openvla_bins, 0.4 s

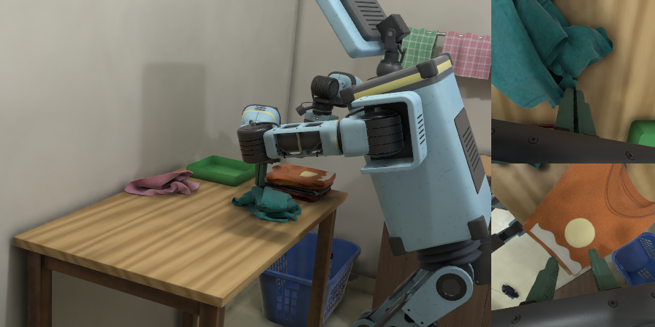R 239 -48 2191, -9 96 26, -65 -25 72, 43. L 45 57 2089, -8 96 26, -78 -22 59, 2. Base. Camera 1461, 8 -96 -26

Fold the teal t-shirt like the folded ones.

128 128 128 128 128 128 100 120 98 125 126 157 136 6 128 128 128
